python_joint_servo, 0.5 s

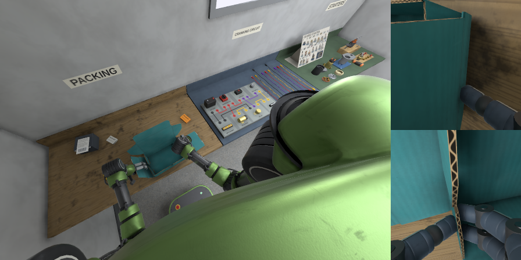R joints -24 -9 100 -38 -80 -55, 485 -115 57, 47 19 -86, -9 98 17, 0, tips 0 -5 141, 12 7 143, -12 9 144. L joints 3 -9 104 -3 -92 -89, 427 163 72, 10 -59 -80, -2 80 -60, 6, tips 0 12 142, 12 -11 145, -12 -10 144. Torso joints 781. Base. Camera 90 -31 919, 44 -24 -87, -48 -88 0
right.servo_j([-0.422, -0.156, 1.738, -0.670, -1.400, -0.958])
right.gripper.move(0.000)
right.move_thumb(0.000, -0.005, 0.141)
right.move_index(0.012, 0.007, 0.143)
right.move_middle(-0.012, 0.009, 0.144)
left.servo_j([0.050, -0.151, 1.824, -0.061, -1.604, -1.551])
left.gripper.move(0.006)
left.move_thumb(0.000, 0.012, 0.142)
left.move_index(0.012, -0.011, 0.145)
left.move_middle(-0.012, -0.010, 0.144)
torso.move(0.781)
base.move(0.000, 0.000, 0.000)

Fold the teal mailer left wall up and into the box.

right.servo_j([-0.421, -0.151, 1.725, -0.668, -1.400, -0.959])
right.move_thumb(0.000, 0.014, 0.130)
right.move_index(0.012, -0.014, 0.130)
right.move_middle(-0.012, -0.010, 0.135)
left.servo_j([0.083, -0.158, 1.827, 0.001, -1.584, -1.584])
left.gripper.move(0.036)
left.move_thumb(0.000, 0.031, 0.146)
left.move_index(0.012, -0.023, 0.147)
left.move_middle(-0.012, -0.022, 0.146)
